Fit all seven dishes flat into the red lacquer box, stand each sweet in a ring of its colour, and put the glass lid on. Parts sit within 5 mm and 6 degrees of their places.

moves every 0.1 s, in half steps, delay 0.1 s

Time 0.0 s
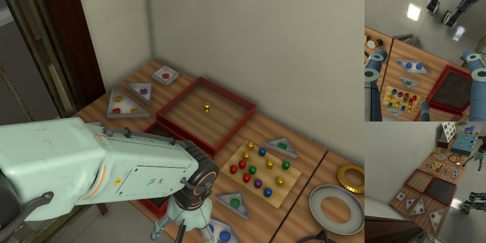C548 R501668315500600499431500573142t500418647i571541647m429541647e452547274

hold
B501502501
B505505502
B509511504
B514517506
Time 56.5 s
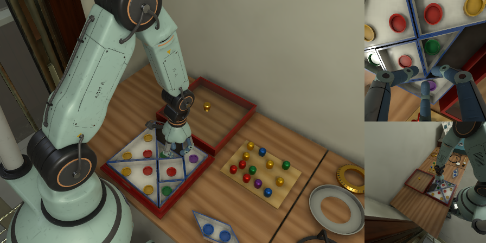C548 R492709398495600495559507580028t500477646i519511646m481511646e473564385

R565500393502486498500
R565500391502486498500
R565502393502486498500
R565502393502486496500
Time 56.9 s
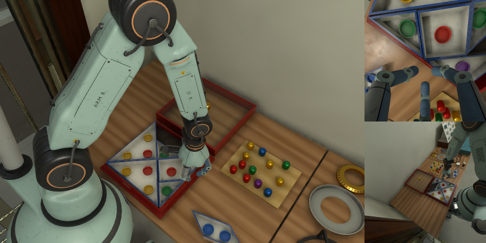C548 R506709375496600497551504586028t500477646i519511646m481511646e481563372

R565502395502488496500
R561504400500488498500
R554508410500488498500
R539514433500492498500
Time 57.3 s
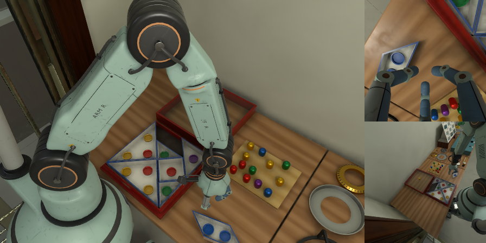C548 R519709353498600499543501590028t500477646i519511646m481511646e489566359

R525518458500496498500
R513512481
hold
hold
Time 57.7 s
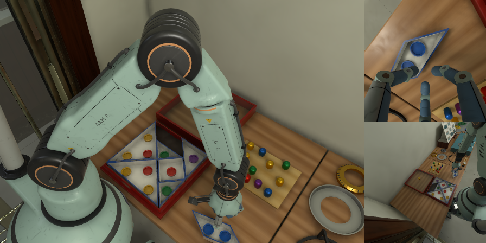C548 R526712343499600500539500592028t500477646i519511646m481511646e494569352

hold
R500514500t500505500i496498500m504498500
R500528500
R500534500t500505500m504498500
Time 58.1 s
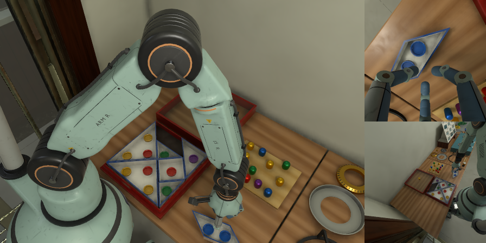C548 R526713343499600500539501592027t500478646i518511646m481511647e494570352

R500532500t500505500i496498500m504498500
R500526500t500505500i496498500m504498500
R500516500t500505500i496498500m504497500
R500508500t500505500i496497500m504497500
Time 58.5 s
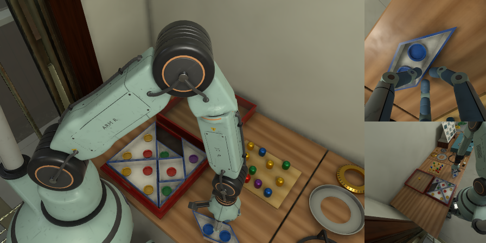C548 R526720343499600500539501592015t500485646i514508646m486508647e499575352

Rt500505500i496497500m504497500
Rt500499500i496497500m505498500
R500500500i496497500m505497500
Ri495497499m506497499
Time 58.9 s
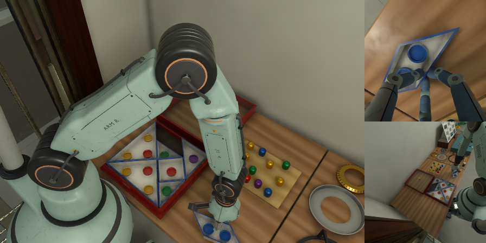C548 R525721343499600500539501592007t500489647i510506647m490506647e500575352

Ri495497499m505497499
Rt500507497i493496495m508495495
R500500500498498500500t500518491i480489485m520488485
R500496502490498505500t500526484i470483473m530483472
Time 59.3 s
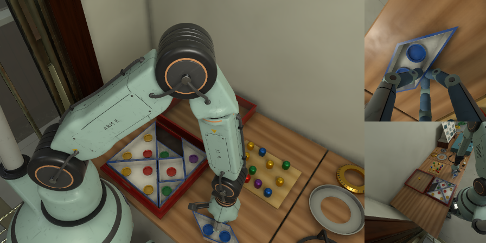C548 R525721343499600500539501592003t500487647i507504647m494504647e500575352

R500492504481500509500t500527482i469482471m531482470
R502480502480500507500i469482471m531482470
R502464502
R495444512498502500500
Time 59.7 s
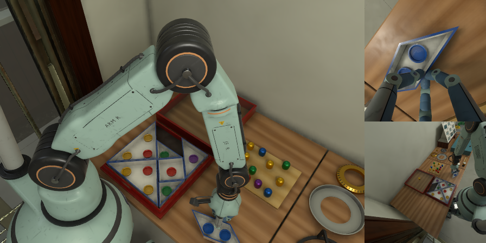C548 R526719343494599489538512592000t500490646i505503645m495503646e499575356

R486430529500504500500
R474438558500506500500
R464462583500508500500
R457482599500510500500
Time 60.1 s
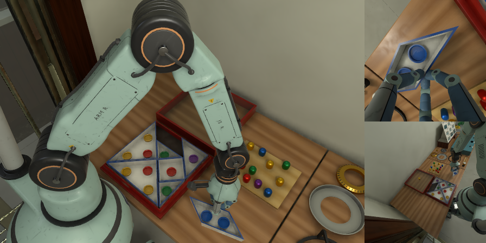C548 R523706350495599489541513591000t500490646i505503645m495503646e488565360

R455494607500510502500
R452498612500510502500
R452500612502512500500
R451500610502512500500
